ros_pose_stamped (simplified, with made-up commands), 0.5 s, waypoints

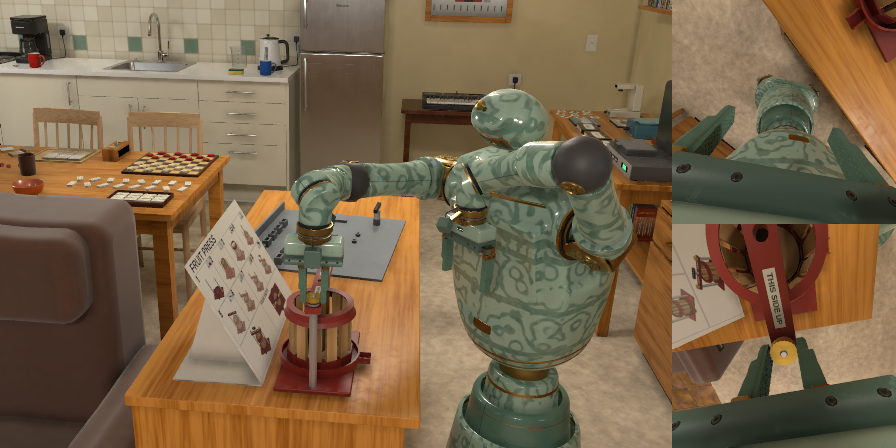R 603 -7 217, 1 0 -100, -83 56 -1, 28. L 288 73 226, 0 0 -100, 0 -100 0, 110. Base. Camera 1204 1090 832, -48 -81 -35, -86 50 2
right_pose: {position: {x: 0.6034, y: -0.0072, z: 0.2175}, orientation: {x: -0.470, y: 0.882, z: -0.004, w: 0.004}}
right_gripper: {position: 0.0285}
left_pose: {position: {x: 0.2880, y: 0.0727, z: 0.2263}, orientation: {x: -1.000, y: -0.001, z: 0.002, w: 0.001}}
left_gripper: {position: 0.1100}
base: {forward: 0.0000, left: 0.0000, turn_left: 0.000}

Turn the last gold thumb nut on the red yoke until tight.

right_pose: {position: {x: 0.6031, y: -0.0071, z: 0.2178}, orientation: {x: -0.460, y: 0.888, z: -0.004, w: 0.004}}
right_gripper: {position: 0.0431}
left_pose: {position: {x: 0.2877, y: 0.0728, z: 0.2264}, orientation: {x: -1.000, y: -0.001, z: 0.001, w: 0.001}}
base: {forward: 0.0001, left: 0.0001, turn_left: 0.000}
